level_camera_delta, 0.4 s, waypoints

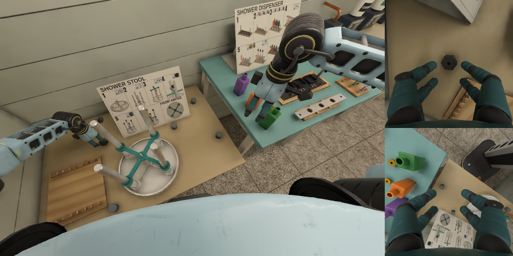R 208 373 285, 0 100 0, -55 0 -84, 44, tips 18 -30 131, 19 30 131, -19 30 131, -19 -30 131. L -496 679 331, -9 98 15, 69 17 -71, 43, tips 19 30 131, 19 -30 131, -19 -30 131, -19 30 131. Base. Camera 751, 0 87 50, 100 0 0

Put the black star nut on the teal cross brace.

R500500500500500500499t500499500i500500500m500501500r500500500 L493564507500500501501t500500500i500499500m500499500r500501500 B500500500
